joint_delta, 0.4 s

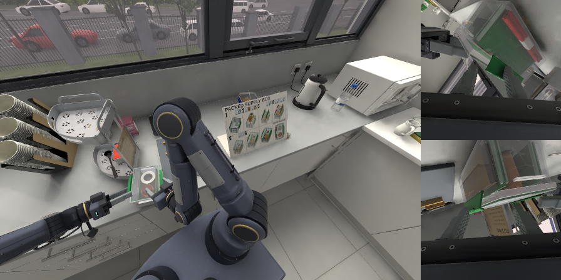R joints -32 53 9 146 30 -82 -3, 382 -2 98, 87 27 -40, -19 95 24, 70. L joints 32 44 13 109 51 61 -114, 423 110 99, 6 -96 -26, 82 19 -54, 42. Torso joints 584. Base. Head -35 49. Camera 37 -43 695, 54 -38 -75, -58 -81 0

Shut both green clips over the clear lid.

R486506511469518518486499 L490503512523517473489499 B500500500
